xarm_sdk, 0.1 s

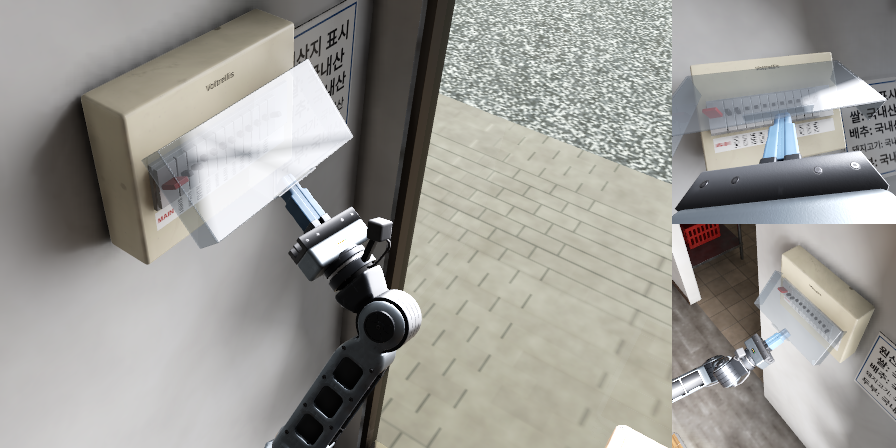R 874 -254 1543, 89 -18 42, -20 -98 1, 0. Camera 428 329 2133, 40 -63 -66, -82 -57 6
arm.set_servo_cartesian([874.4, -254.0, 1543.2, 1.2, -65.1, 167.2])
arm.set_gripper_position(0)

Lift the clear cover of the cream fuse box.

arm.set_servo_cartesian([857.9, -252.0, 1578.4, 1.2, -65.1, 167.1])
